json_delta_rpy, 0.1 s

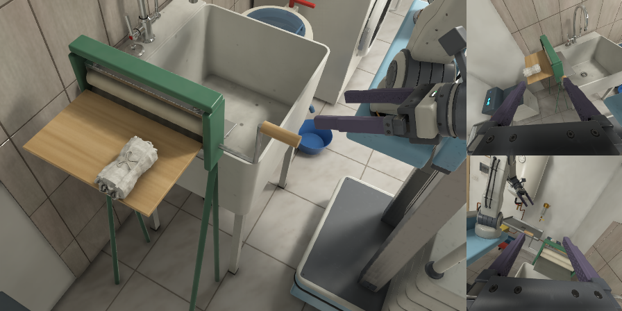R 596 -65 796, -16 98 -7, 93 17 32, 80. L 374 460 759, 85 -6 -52, -19 -96 -21, 80. Camera 326 887 1185, 26 -53 -81, -87 -49 3

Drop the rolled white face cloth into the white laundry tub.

{}
